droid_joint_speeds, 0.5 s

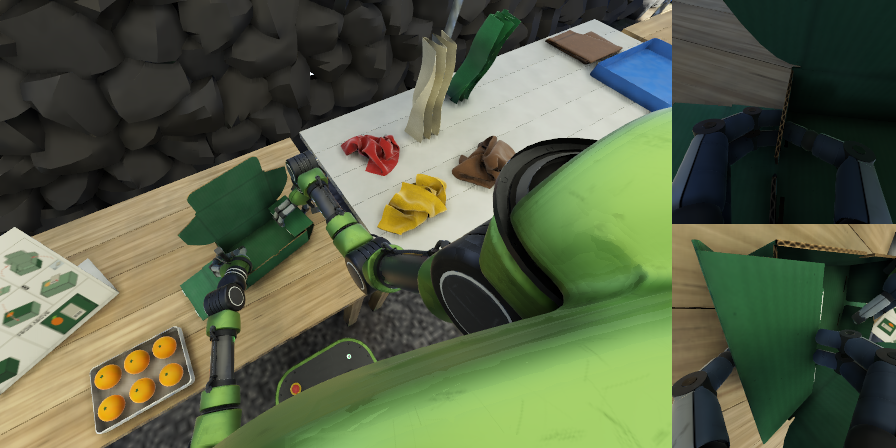R joints -2 21 74 -1 -91 -102, 584 -117 856, -11 61 -78, -22 75 62, 71, tips 0 -50 145, 12 39 135, -12 37 134. L joints -18 -10 93 27 -24 83, 571 112 840, 78 24 -58, 27 -96 -3, 0, tips 0 5 127, 12 -8 131, -12 -9 130. Torso joints 681. Base. Head -29 60. Camera 89 -32 1669, 44 -24 -87, -48 -88 0

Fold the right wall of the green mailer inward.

[0.01, 0.02, -0.07, 0.00, 0.05, -0.01, 0.56, 0.000, 0.001, 0.000, 0.000, 0.001, -0.001, 0.000, 0.000, 0.000, 0.00, 0.01, -0.01, 0.00, 0.00, 0.00, 1.00, 0.000, 0.000, 0.000, 0.000, 0.000, 0.000, 0.000, 0.000, 0.000, -0.001, 0.000, 0.000, 0.000, 0.00, 0.00]
